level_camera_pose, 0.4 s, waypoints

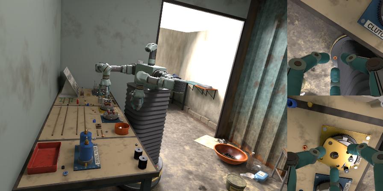R -300 419 1528, 0 100 1, 100 0 2, 46, tips 0 -27 146, 30 15 147, -29 15 147. L 2 418 1268, -1 100 0, -99 -1 17, 24, tips 0 20 147, 17 -10 146, -18 -10 147. Base. Camera 550, 3 24 97, 99 -13 0
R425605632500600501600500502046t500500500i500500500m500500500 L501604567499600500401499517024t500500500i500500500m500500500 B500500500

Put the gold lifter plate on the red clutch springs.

R423605633501600500600499502031t500510496i482492494m518491494 L499604568500600499401500517023 B517530554
